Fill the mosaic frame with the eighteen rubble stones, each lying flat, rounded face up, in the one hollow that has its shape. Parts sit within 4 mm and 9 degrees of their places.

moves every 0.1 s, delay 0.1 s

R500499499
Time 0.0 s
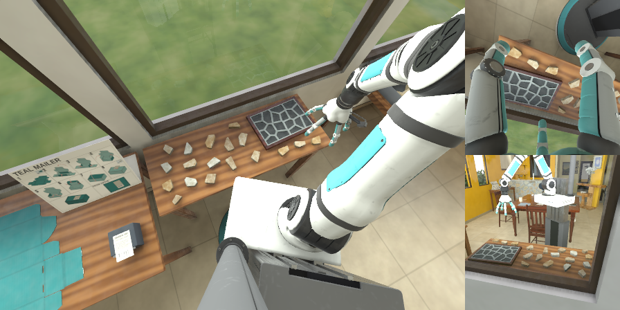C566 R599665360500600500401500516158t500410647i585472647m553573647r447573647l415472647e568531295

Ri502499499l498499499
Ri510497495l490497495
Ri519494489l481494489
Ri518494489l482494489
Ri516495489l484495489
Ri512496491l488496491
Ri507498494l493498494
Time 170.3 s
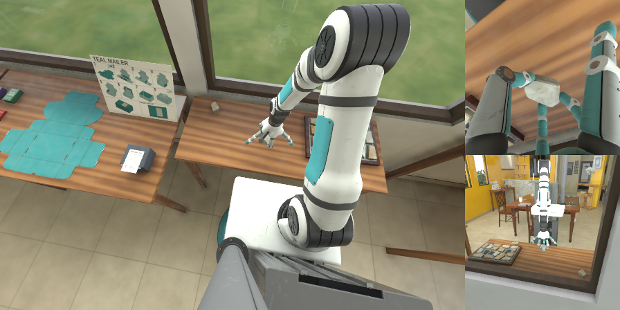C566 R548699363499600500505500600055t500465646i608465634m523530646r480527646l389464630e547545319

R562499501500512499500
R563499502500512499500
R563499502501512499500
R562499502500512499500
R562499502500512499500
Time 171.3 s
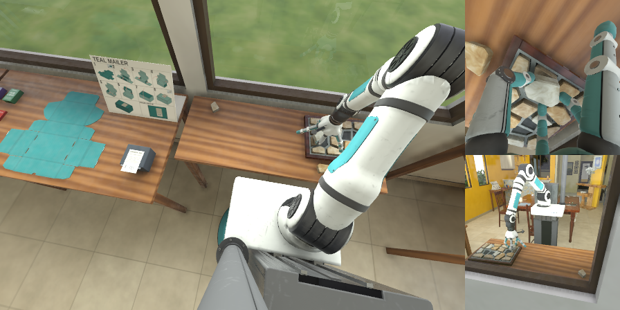C566 R615701366499600500549500587055t500465646i608465634m523530646r480527646l389464630e586553317

R521514500500504499500
R509512500
R501507500
hold
hold
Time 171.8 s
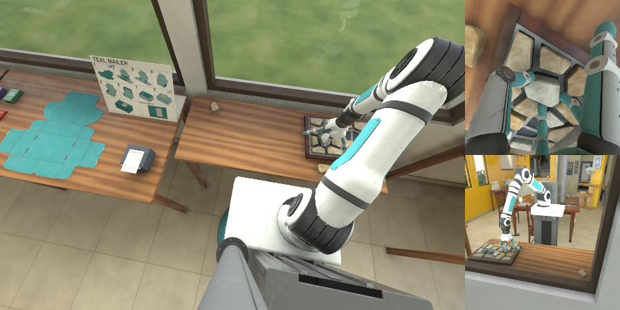C566 R621706366500600500553500585055t500465646i608465634m523530646r480527646l389464630e590558319

R500498499
hold
hold
hold
R499498500
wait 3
R500501499
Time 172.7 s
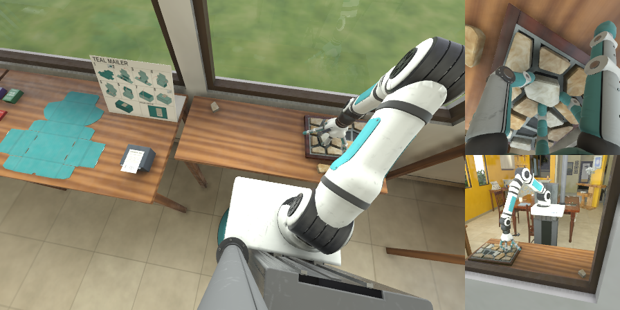C566 R621706366500600500553500585055t500465646i608465634m523530646r480527646l389464630e590558319

R500504500
R500505500
R500505499
R499505499
R499504499
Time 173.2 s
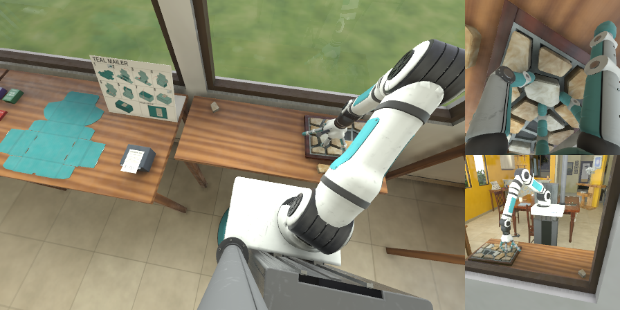C566 R621709366500600500552500585055t500465646i608465634m524530646r480527646l389464630e591560320

Ri503499497r506494497
hold
R500503499
Ri503499497m494492497
Rt500512495i503499498m496494498r505496498
Rt500504499i501500499m498498500r502499500
R500502499t500499500m499500500r499500500
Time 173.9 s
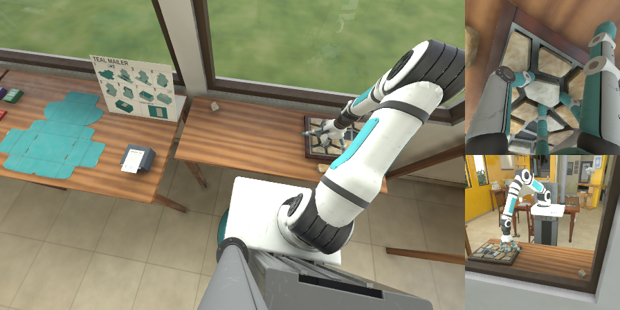C566 R621709367501600501552499585055t500465646i609465633m524530646r480527646l389464630e591560321

R500501499i499500501m500501500r499501500
R500499499t500500499i498501502
R499493499t500500499m501502500r499502500
R497485500t500498500i499500500m502503500r498503500
R487478504500501500500t500497500i501499499m502503500r498504500
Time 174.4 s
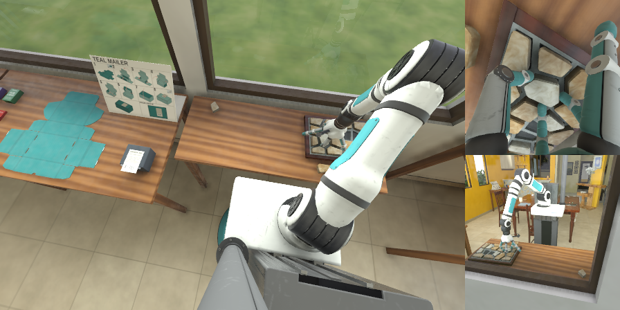C566 R621708366500600500552500585059t500463646i608466634m524531646r478528646l389464630e590560320

R474476509500502500500t500496501i504498497m501502501r498504501l499500500
R458484515500504500500i505498496m499501501r498503501
R446494520500506501500i503499497r499502501l500500501
R440499523500506501500t500499500m499500500r499502500l500499500
R439499524500506500500t500499500i502499498
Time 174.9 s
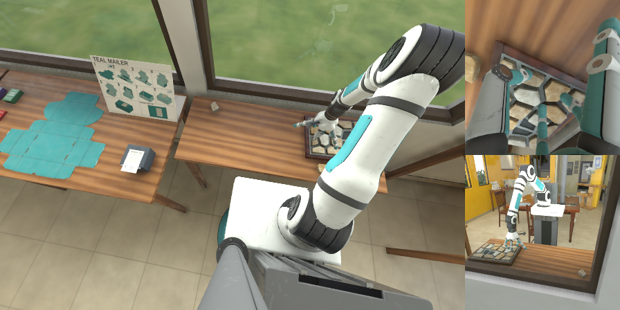C566 R601700374500600500558500581066t500459647i611464631m525534647r476533647l388464629e576553322

R439499523500506500500
R440500523500506501500
R440500523501507501500
R440500523501507501500
R440499524500506501500
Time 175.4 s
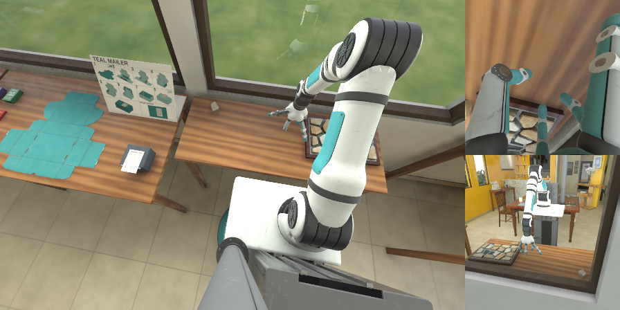C566 R571700385501600500567500574067t500458647i613463629m525534647r475534646l388463629e561554327

R440499524500506501500
R440499523501506501500
R440499523501506501500
R440499523500506501500
R440499524500506501500
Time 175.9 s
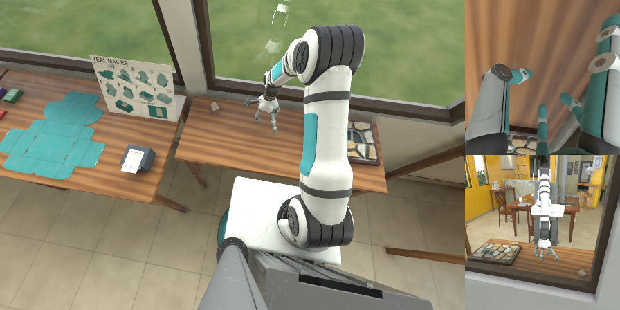C566 R535700400501600500576500565068t500458647i613463629m525534647r475534646l388463629e541562333

R440499524501506501500
R440499523501506500500
R440498523501506500500
R441499523500506501500
R441499523500506501500
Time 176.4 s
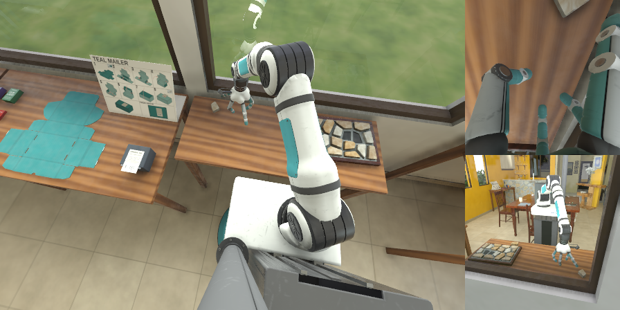C566 R501700413501600500583499555068t500458647i613463629m525534647r475534646l388463629e525576337

R442501523501506501500
R451506519501505501500
R462513514501504501500
R475516510501503501500
R486515505
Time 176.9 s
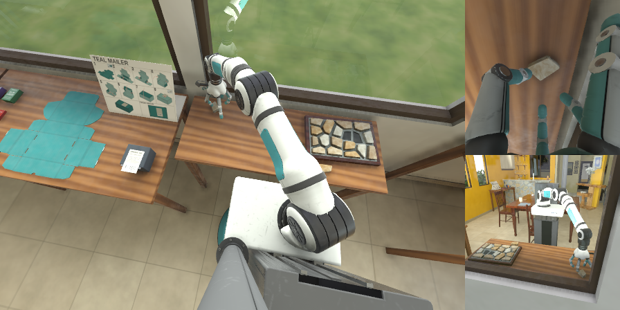C566 R477703422501600500588500548068t500458647i613463629m525534647r475534646l388463629e515596338

R495510501
hold
R501499499
hold
R501499499500501500500
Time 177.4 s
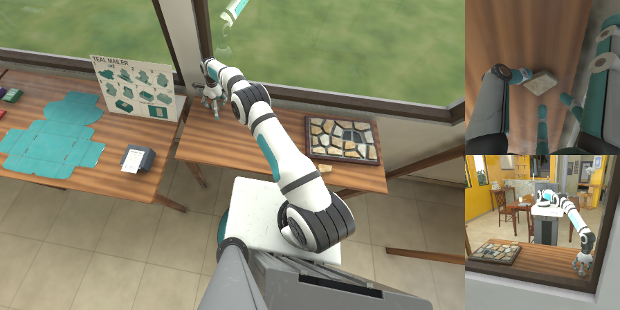C566 R472708424500600500588500547068t500458647i613463629m525534647r475534646l388463629e513605339

hold
R501500499t500502500m499498500r501499500
R501505499500499500500t500505500m497496500r503496500
R501511498
R501513498t500505500m497496500
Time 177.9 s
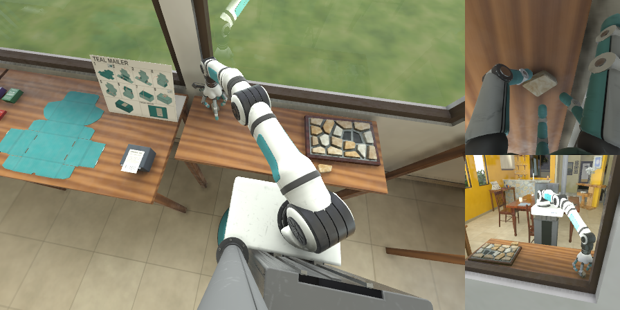C566 R472709424500600500589500546064t500460647i613463629m524532647r476533646l388463629e513607339

R501509499t500505500m497496500r503497500
Rt500505500m497496500r503497500
Rt500505500m497496500r502497500
Rt500505500m497496500r502496500
Rt500505500m497496500r502496500
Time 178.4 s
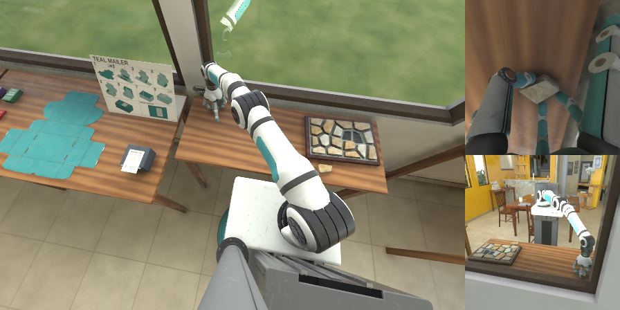C566 R472714424500600500588500547050t500468646i613463629m519527647r480528646l388463629e513611339

Rt500502500m497496500r502496500
Rt500499500m497496500r503497500
Rm499499500r503496500
Rt500506498m498497498r502498499l501501501
Rt500513495i497501503m494492495r505493496l504502504
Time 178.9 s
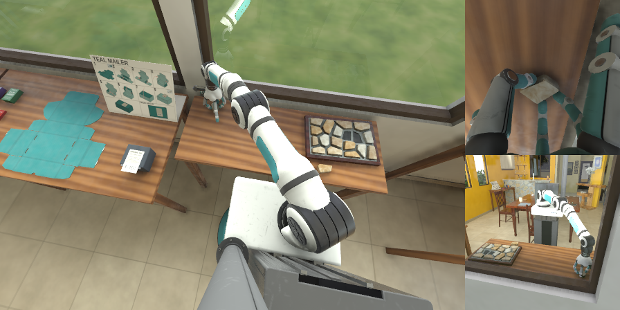C566 R472713424500600500588500547041t500470647i613463629m516522647r483523647l388463629e513611339

Rt500519492i494502506m491488493r508489494l506502505
Rt500517492i493502506m492487493r508488493l506502505
Rt500517492i493502506r507488494l506502505
Ri494502505r506488494l506502505
Ri494502505r505488495l506502504
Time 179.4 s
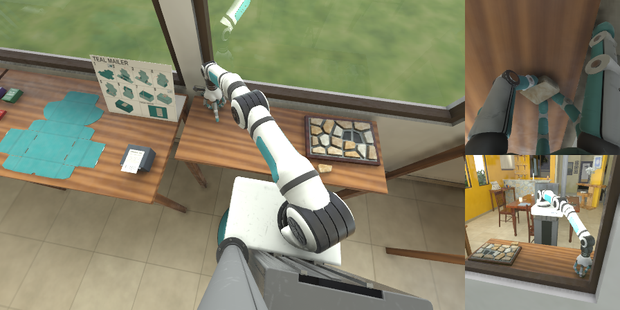C566 R472714424500600500588500547037t500473646i606465636m514522646r486523645l395466635e513611339

Rl506502504
Rl506502504
Ri498501501m494486494l507502504
hold
R501498498l506502503
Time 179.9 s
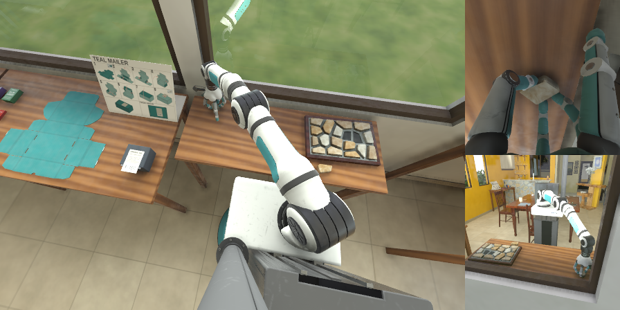C566 R472714424500600500588500547037t500473646i599468640m514522646r486523645l405469642e513611339

R501497497i496501502r504488495l506502503
Ri495502503
hold
R502499498i495502503
Ri500500499l498499499
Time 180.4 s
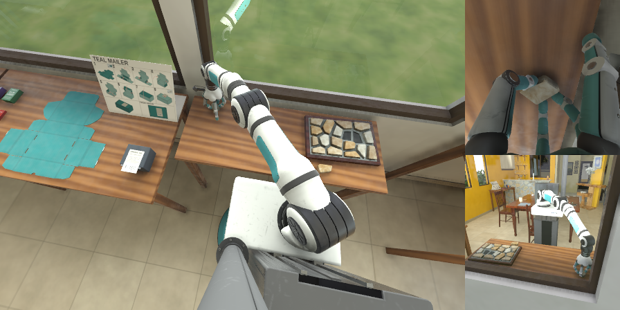C566 R472713424500600500588500547037t500473646i595469643m514521646r485523645l411471645e513610339

Ri504499497l492498496
Ri506498496l490497495
Ri508497495l491497495
Ri508497495l494498496
Ri507498495l496499497
